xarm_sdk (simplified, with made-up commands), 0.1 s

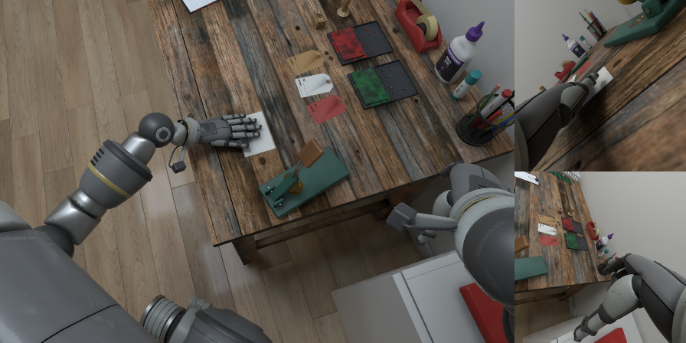R 532 -181 1074, 0 0 -100, 100 0 0, 61, tips 13 -11 103, 13 89 104, 5 37 62, -9 34 56, -18 33 50. L 612 208 731, 19 -18 -96, -68 68 -26, 23, tips 46 -88 62, 22 -118 84, 3 -127 88, -15 -122 82, -33 -103 72. Camera 317 -46 1516, 32 19 -93, 46 -89 -3
right.set_servo_cartesian([531.8, -181.3, 1073.8, -180.0, -0.1, 90.1])
right.set_gripper_position(641)
right.move_thumb(12.7, -10.6, 103.2)
right.move_index(13.0, 88.8, 103.9)
right.move_middle(5.0, 36.7, 62.3)
right.move_ring(-8.6, 33.9, 55.7)
right.move_little(-18.2, 33.1, 50.1)
left.set_servo_cartesian([612.1, 208.1, 731.3, -164.8, 0.0, -134.8])
left.set_gripper_position(238)
left.move_thumb(46.2, -87.6, 62.5)
left.move_index(22.2, -118.2, 84.4)
left.move_middle(3.3, -127.2, 88.0)
left.move_ring(-15.1, -122.0, 81.6)
left.move_little(-33.4, -103.3, 71.8)

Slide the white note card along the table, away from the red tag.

right.set_servo_cartesian([531.2, -179.6, 1071.3, -179.3, -0.5, 89.3])
right.set_gripper_position(630)
right.move_thumb(12.6, -8.5, 103.7)
right.move_index(12.9, 87.4, 104.5)
right.move_middle(4.7, 36.2, 63.1)
right.move_ring(-8.7, 33.8, 56.0)
right.move_little(-18.0, 33.1, 50.1)
left.set_servo_cartesian([608.7, 209.7, 730.7, -164.9, 0.0, -134.8])
left.set_gripper_position(233)
left.move_thumb(45.7, -87.4, 62.6)
left.move_index(22.7, -120.3, 81.6)
left.move_middle(4.2, -129.2, 85.0)
left.move_ring(-15.2, -122.1, 81.5)
left.move_little(-33.4, -105.1, 70.0)
